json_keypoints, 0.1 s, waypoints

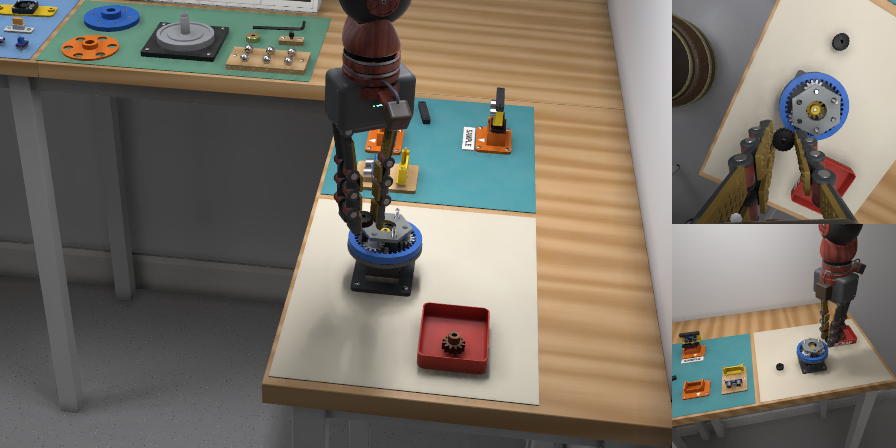R 690 193 127, -1 0 -100, 89 46 -1, 22. Camera 754 -922 849, -7 83 -56, 99 10 2
{"arm": {"points": [691.1, 193.7, 246.5, 671.5, 183.6, 126.7, 708.6, 203.0, 126.3]}}

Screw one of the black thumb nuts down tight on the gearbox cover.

{"arm": {"points": [726.4, 208.4, 242.5, 711.0, 200.8, 122.4, 742.3, 217.1, 122.6]}}
